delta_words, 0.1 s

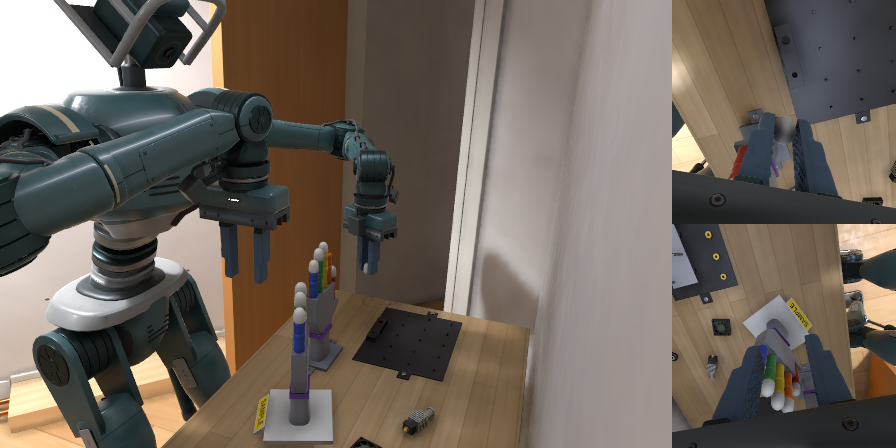R -116 295 663, 0 100 0, -93 0 38, 35. L 77 428 997, 1 100 -1, 64 -1 -77, 17. Base. Camera 596, 1 32 95, 100 -3 0

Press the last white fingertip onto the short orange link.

R right 0 L left 31 up 41 near 18 ccw 14 close 17 B500500500
